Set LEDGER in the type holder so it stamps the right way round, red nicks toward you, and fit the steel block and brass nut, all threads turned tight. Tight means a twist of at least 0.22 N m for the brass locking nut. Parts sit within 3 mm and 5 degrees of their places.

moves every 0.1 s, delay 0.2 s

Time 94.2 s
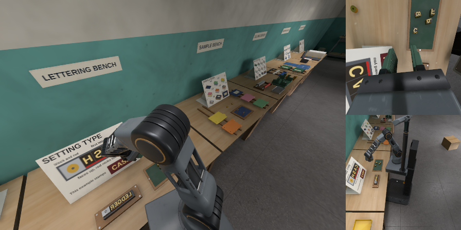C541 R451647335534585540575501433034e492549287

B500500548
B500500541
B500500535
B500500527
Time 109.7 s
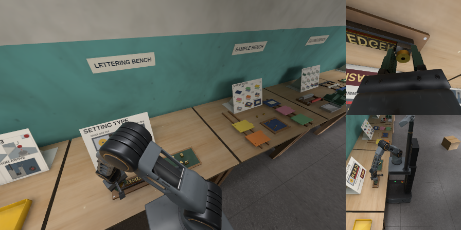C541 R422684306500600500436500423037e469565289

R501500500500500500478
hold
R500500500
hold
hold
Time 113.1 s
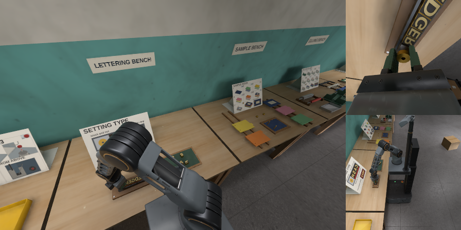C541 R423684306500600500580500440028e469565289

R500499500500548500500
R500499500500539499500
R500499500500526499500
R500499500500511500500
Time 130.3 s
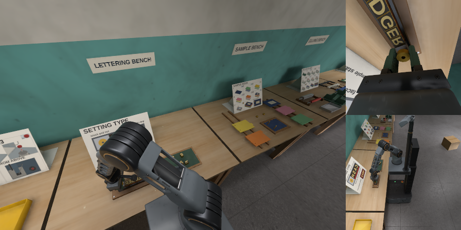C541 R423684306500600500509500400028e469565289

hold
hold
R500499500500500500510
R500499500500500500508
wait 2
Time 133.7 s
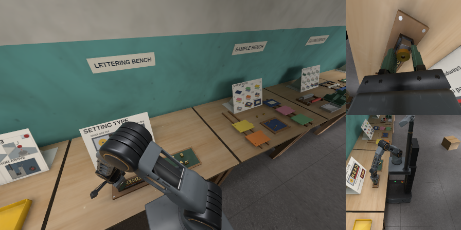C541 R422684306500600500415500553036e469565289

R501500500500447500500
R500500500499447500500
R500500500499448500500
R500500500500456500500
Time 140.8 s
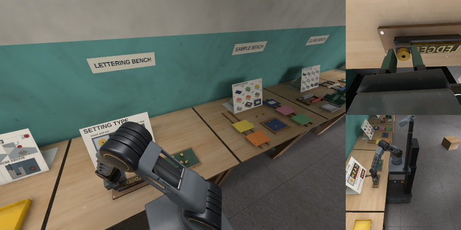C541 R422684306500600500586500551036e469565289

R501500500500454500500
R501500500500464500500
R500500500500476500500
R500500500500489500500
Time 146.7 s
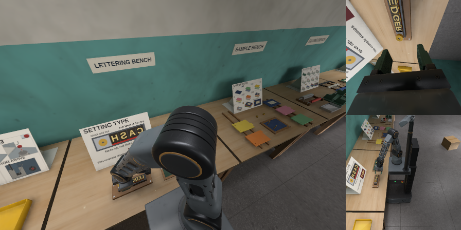C541 R437656301471595510540522411060e503544277

done
